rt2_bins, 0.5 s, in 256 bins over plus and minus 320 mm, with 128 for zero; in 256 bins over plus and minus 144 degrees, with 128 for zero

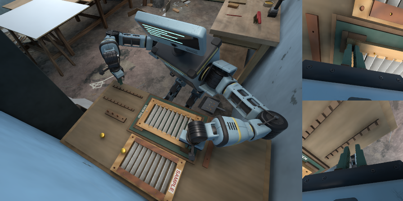R 475 -218 979, 0 0 -100, -5 -100 0, 16. L 453 379 931, 1 0 -100, 35 -94 0, 6. Base. Camera 698 423 1675, -33 -45 -83, -75 66 -6

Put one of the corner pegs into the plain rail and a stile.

0 128 128 128 128 128 128 218 128 128 128 128 128 128 213 128 128 128
